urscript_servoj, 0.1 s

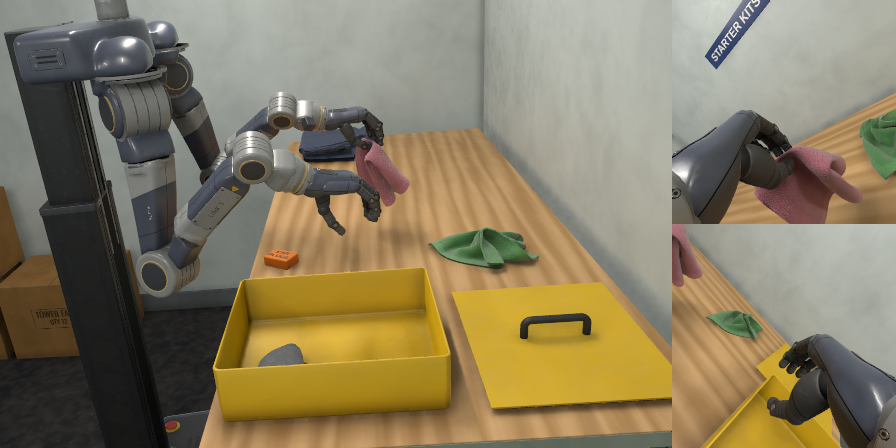R joints 58 9 -28 125 39 -85 -28, 445 -270 210, 33 8 -94, 91 23 34, 44, tips 15 17 124, 21 77 125, 4 76 125, -12 77 122, -27 79 109. L joints 30 24 -59 114 -22 -67 39, 557 120 243, 57 4 -82, -82 -6 -57, 7, tips 15 -39 123, 21 -61 125, 3 -60 125, -13 -56 122, -28 -57 109. Torso joints 626. Base. Camera 310 -1329 639, 9 92 -38, 99 -13 -8
servoj([1.0046, 0.1603, -0.4853, 2.1836, 0.6760, -1.4752, -0.4895]) # right
rq_move(138) # right
set_thumb([0.015, 0.017, 0.124]) # right
set_index([0.021, 0.077, 0.125]) # right
set_middle([0.004, 0.076, 0.125]) # right
set_ring([-0.012, 0.077, 0.122]) # right
set_little([-0.027, 0.079, 0.109]) # right
servoj([0.5320, 0.4134, -1.0330, 1.9854, -0.3811, -1.1736, 0.6853]) # left
rq_move(237) # left
set_thumb([0.015, -0.039, 0.123]) # left
set_index([0.021, -0.061, 0.125]) # left
set_middle([0.003, -0.060, 0.125]) # left
set_ring([-0.013, -0.056, 0.122]) # left
set_little([-0.028, -0.057, 0.109]) # left
set_torso([0.626])
set_base([0.000, 0.000, 0.0000])

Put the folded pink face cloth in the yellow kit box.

set_ring([-0.013, 0.077, 0.122]) # right
set_little([-0.027, 0.080, 0.109]) # right
servoj([0.5314, 0.4138, -1.0329, 1.9849, -0.3831, -1.1745, 0.6865]) # left
rq_move(254) # left
set_thumb([0.017, -0.048, 0.120]) # left
set_index([0.020, -0.054, 0.123]) # left
set_middle([0.004, -0.056, 0.123]) # left
set_base([-0.006, -0.050, -0.0331])
